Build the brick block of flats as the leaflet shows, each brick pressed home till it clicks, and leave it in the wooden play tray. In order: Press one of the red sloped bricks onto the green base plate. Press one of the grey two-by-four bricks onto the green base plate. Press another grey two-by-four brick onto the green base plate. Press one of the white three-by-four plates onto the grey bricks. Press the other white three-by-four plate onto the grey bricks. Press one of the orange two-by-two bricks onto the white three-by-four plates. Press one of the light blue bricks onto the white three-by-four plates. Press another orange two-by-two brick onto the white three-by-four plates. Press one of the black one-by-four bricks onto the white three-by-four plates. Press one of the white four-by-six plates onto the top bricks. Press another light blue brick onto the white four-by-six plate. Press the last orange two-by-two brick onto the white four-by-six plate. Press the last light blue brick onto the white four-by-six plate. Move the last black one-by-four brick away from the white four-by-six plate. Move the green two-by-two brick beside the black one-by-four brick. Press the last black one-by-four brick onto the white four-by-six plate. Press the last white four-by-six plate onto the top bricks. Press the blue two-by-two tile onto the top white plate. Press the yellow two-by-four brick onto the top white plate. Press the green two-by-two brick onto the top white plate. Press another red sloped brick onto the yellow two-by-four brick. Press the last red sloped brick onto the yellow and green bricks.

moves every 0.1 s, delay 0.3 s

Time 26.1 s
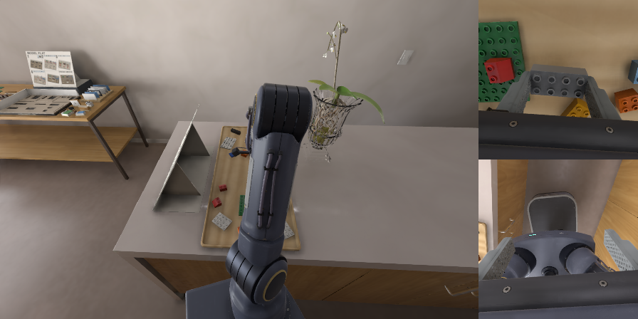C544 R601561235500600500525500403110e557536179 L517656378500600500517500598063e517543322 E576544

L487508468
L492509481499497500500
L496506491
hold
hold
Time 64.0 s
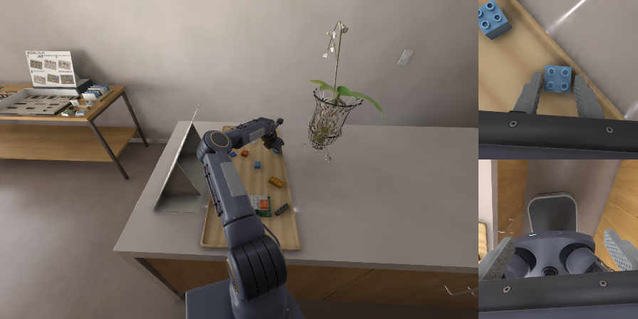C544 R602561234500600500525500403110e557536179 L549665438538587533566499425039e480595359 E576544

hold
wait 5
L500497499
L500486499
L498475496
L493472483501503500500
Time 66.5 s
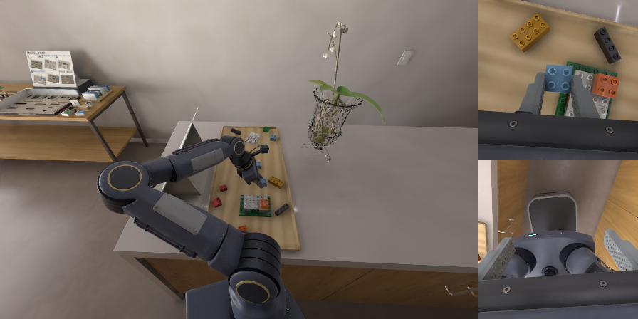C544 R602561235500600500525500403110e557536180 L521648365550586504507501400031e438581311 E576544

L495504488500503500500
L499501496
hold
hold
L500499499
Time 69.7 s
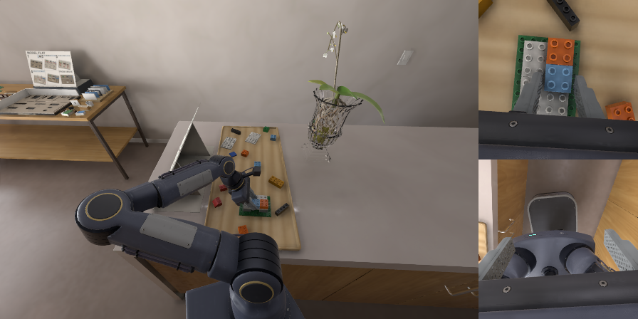C544 R602561235500600500525500403110e557536180 L515657350551586497495500400039e431590298 E576544

L497487538500487506500
L496495553499481509500
L495500562498477511500e530469541
L494502564497474511500e535473544
L494503562497474511500e538479544
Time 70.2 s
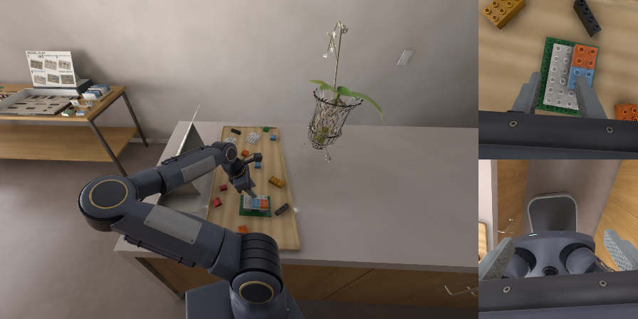C544 R602561235500600500525500403110e557536180 L514649358546589502505500400042e435582301 E576544

L493505563496474512500e541487547
L493506561495475511500e539499548
L493506561494474510500e538512550
L493507561493474510500
L494508556492476509500
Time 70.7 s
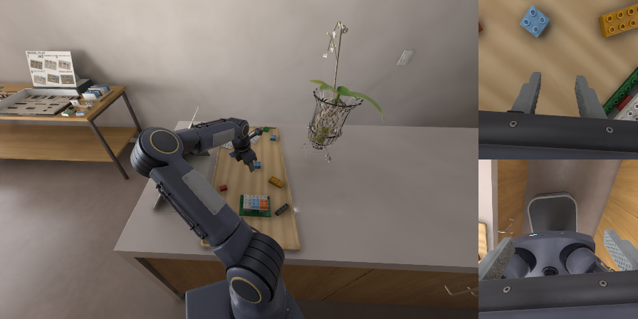C544 R602561235500600500525500403110e557536179 L510651396521597511553499415042e454570325 E576544

L495509549493478507500
L496510538495483505500
L497510524497490503500
L498506510498496502500
hold
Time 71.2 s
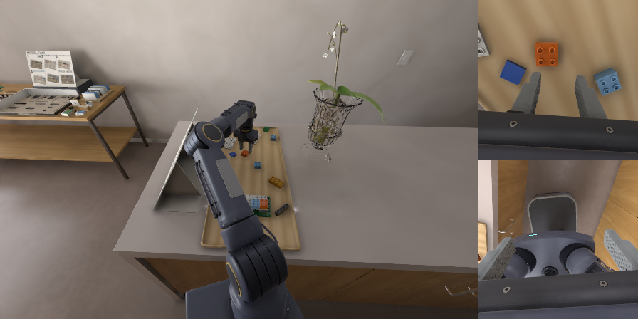C544 R602561234500600500525500403110e557536179 L507655427502600502585499447042e475583351 E576544

L500500499
L499500499501500500500
hold
hold
L499505499
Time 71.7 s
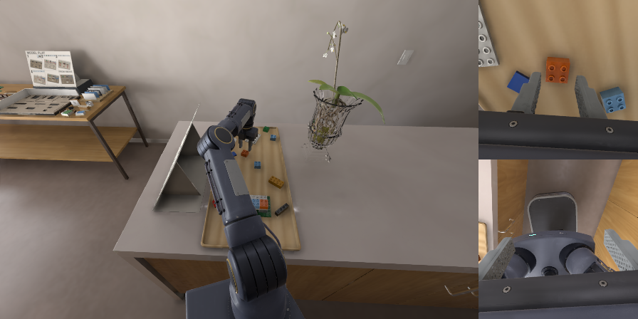C544 R602561234500600500525500403110e557536179 L507658431500600500588500452042e482590358 E576544

L499512499
L498517498
L499518498
L499513499
L500506499500500500460
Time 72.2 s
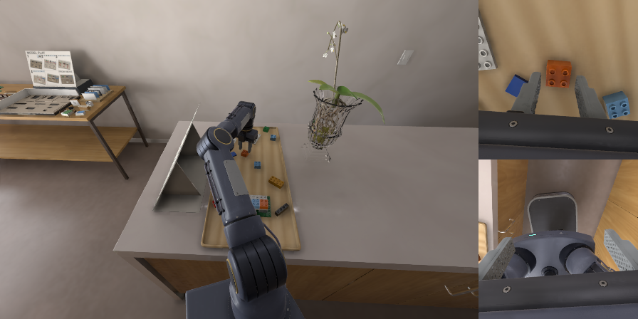C544 R602561234500600500525500403110e557536179 L506661431500600500588500452042e481591358 E576544

hold
hold
hold
hold
hold
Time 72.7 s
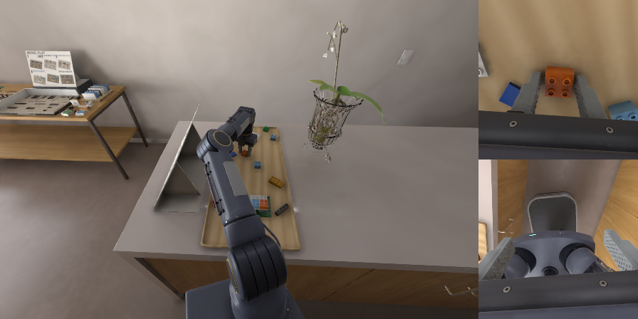C544 R602561234500600500525500403110e557536179 L506667431500600500588500452042e481594358 E576544

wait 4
L499497499
L499487499
L500475496500501500500
L500473484500505500500
L499475471500510500500
L498480458500516500500
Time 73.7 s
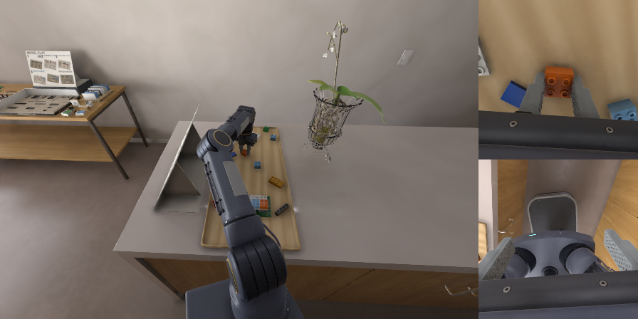C544 R602561234500600500525500403110e557536179 L506666431500600500588500452031e481593358 E576544

L499485449499520499500
L500489445499522499500
L500491445499522500500
L500492444500522500500
L500493444500523499500
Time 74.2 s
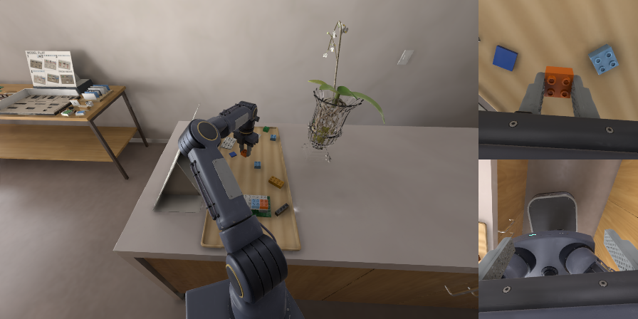C544 R602561234500600500525500403110e557536179 L506653414500600500575500433031e471577346 E576544

L500495443499523500500
L500496443499522500500
L500497444499522500500
L500498445499522499500
L500500447499522499500
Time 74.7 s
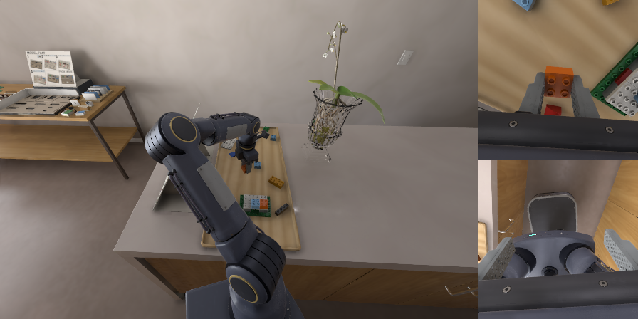C544 R602561235500600500525500403110e557536179 L507650388500600501544501410031e464561326 E576544

L500502452500519500500
L500504465500513500500e484506483
L500506476500508500500
L500504489499504499500
hold
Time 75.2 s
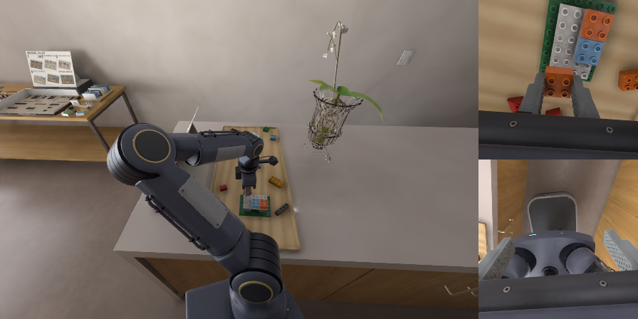C544 R602561235500600500525500403110e557536180 L507649356500600500502500400031e456556308 E576544

L500499499500500500500
hold
hold
hold
hold
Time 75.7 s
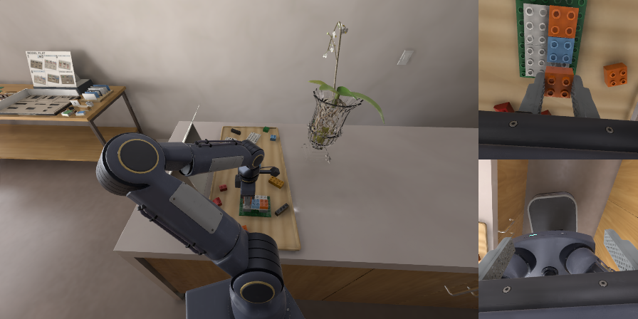C544 R602562235500600500525500403110e557536180 L507651350500600500494500400031e453558305 E576544

L500500500
hold
L500500499
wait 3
L499503499
L499506499
L500509499
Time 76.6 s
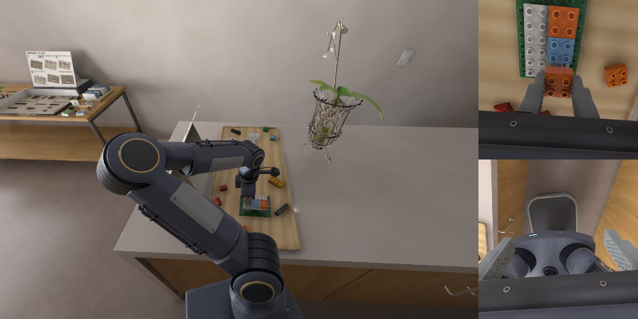C544 R602562235500600500525500403110e557536180 L508652350500600500494500400031e453558305 E576544

L500511499
L500509499
L501506500
L500505499
L500505499
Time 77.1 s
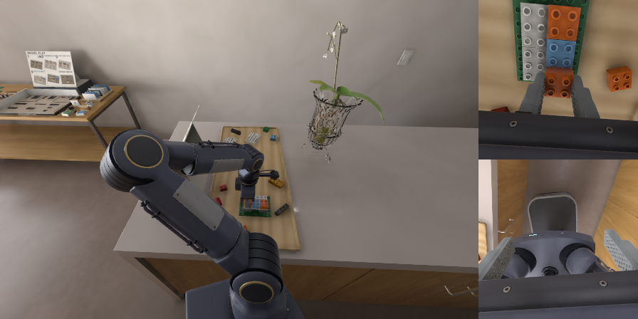C544 R602562235500600500525500403110e557536180 L507656350500600500494500400031e454558308 E576544

L500508499
L500512499
L500510499
L500510499500500500500
hold
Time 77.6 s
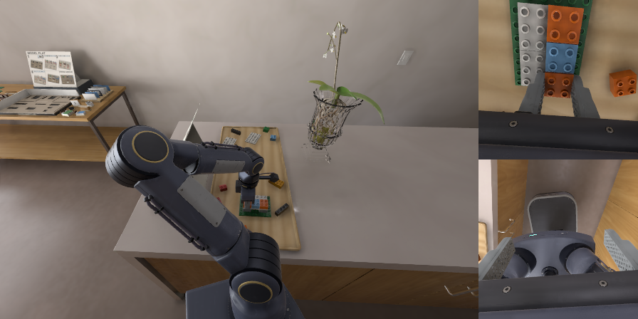C544 R602562235500600500525500403110e557536180 L508659350500600500495500400031e456558310 E576544

hold
L500505499
L500501499500500500510
L500500499500500500508
hold
hold
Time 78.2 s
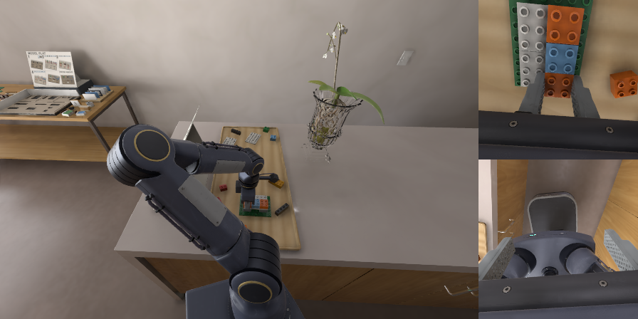C544 R602562235500600500525500403110e557536180 L508659350500600500495500400031e456558310 E576544

hold
hold
L499497499
L499487499
L503478499500498500500
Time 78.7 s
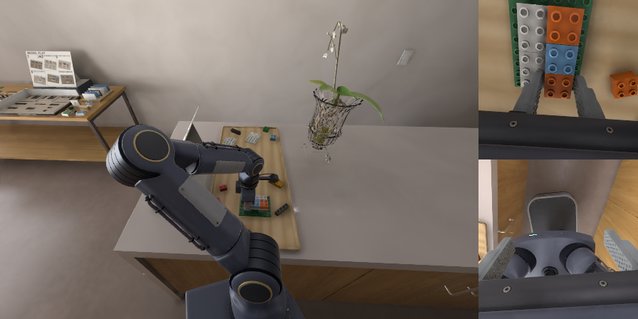C544 R602561235500600500525500403110e557536180 L508659350500600500495500400039e456558310 E576544

L517477498500491500500
L532481497500482500500
L547489497500475500500e542476516
L556498496500470500487
L550507496500473500500
